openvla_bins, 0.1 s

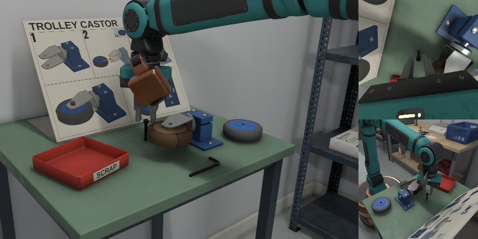R -79 -7 903, -4 94 34, 99 8 -12, 24. Camera 1216, 4 -94 -34

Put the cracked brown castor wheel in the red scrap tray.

131 121 122 128 137 131 56
